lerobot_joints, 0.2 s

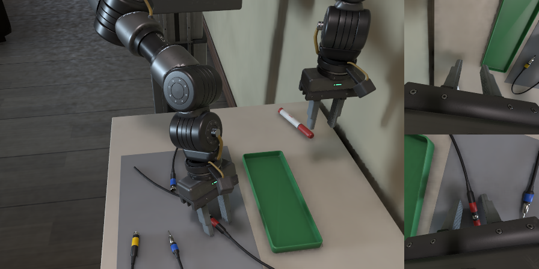R joints 82 -14 -117 25 -53 14 108, 706 11 15, 26 16 -95, 52 -85 0, 38. L joints 118 -22 141 92 50 24 -157, 580 254 150, 0 0 -100, 0 -100 0, 36. Torso joints 775. Camera 1175 -84 634, -77 11 -63, 14 99 0
{"right_j1.pos": 81.8, "right_j2.pos": -14.5, "right_j3.pos": -116.9, "right_j4.pos": 24.9, "right_j5.pos": -53.5, "right_j6.pos": 14.0, "right_j7.pos": 107.8, "right_grip.pos": 35, "left_j1.pos": 117.6, "left_j2.pos": -21.8, "left_j3.pos": 140.7, "left_j4.pos": 91.8, "left_j5.pos": 49.6, "left_j6.pos": 24.4, "left_j7.pos": -157.2, "left_grip.pos": 32, "t1.pos": 774.9}

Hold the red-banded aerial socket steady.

{"right_j1.pos": 81.7, "right_j2.pos": -14.8, "right_j3.pos": -117.3, "right_j4.pos": 24.2, "right_j5.pos": -53.4, "right_j6.pos": 14.5, "right_j7.pos": 107.8, "right_grip.pos": 0, "left_j1.pos": 117.5, "left_j2.pos": -21.8, "left_j3.pos": 140.7, "left_j4.pos": 91.7, "left_j5.pos": 49.6, "left_j6.pos": 24.4, "left_j7.pos": -157.3, "left_grip.pos": 32, "t1.pos": 774.9}
